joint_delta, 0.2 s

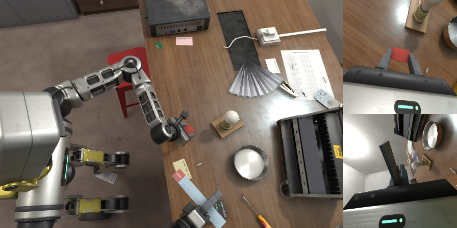R joints 37 18 -11 109 -130 58 76, 584 -110 246, 77 62 -12, -7 -11 -99, 3. L joints 82 33 -86 106 -133 96 100, 527 158 84, 54 27 -80, 50 -87 4, 43. Torso joints 277. Camera 433 -118 1001, 3 36 -93, 100 -5 1

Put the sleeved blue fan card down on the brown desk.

R509460454475457481493503 L505566513565508440430490
